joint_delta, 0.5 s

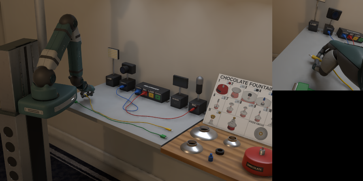R joints -89 40 137 -43 40, 38 459 20, -38 26 -89, 53 84 2, 0, tips 18 35 105, 19 56 108, 7 44 63. Torso joints 602. Base. Camera 1153 -1477 946, -34 86 -37, 93 37 1

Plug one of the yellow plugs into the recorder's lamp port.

R590434445665604499t501507497i501494497m500500500 B500500500
